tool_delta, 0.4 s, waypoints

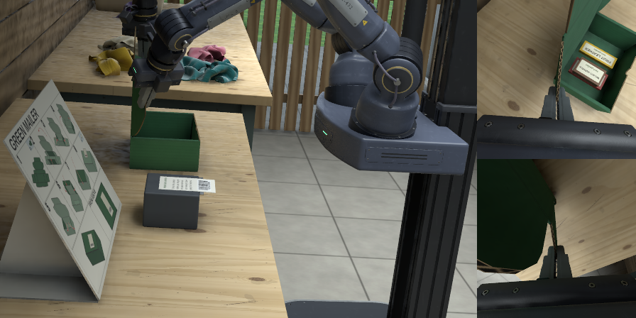R -214 435 2107, 5 99 13, -93 0 36, 2. L -178 457 1771, -30 84 46, 83 -1 55, 2. Base. Camera 637, 3 31 95, 100 -9 0

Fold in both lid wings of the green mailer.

R510462500507502569498 L508537506539501443498 B500500500
